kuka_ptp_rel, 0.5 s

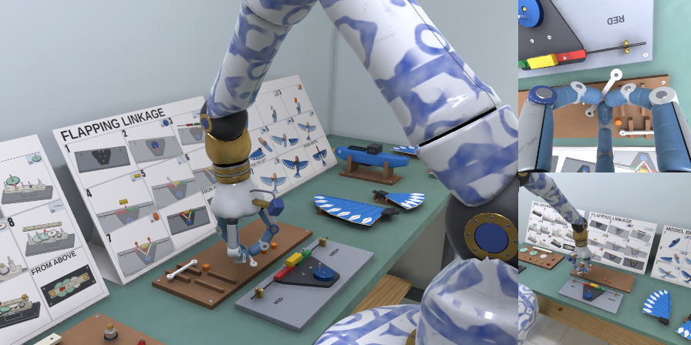R joints -14 35 -14 108 0 41 -66, 493 -8 61, -5 -13 -99, 38 92 -14, 4, tips 0 -12 133, 7 5 131, -8 5 131. Torso joints 523. Base. Camera -156 478 485, 74 -59 -32, -62 -79 1

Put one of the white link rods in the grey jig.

PTP_REL {A1 17.83, A2 -8.74, A3 11.57, A4 15.18, A5 -12.15, A6 -15.58, A7 -51.65}
GRIP(1.9)
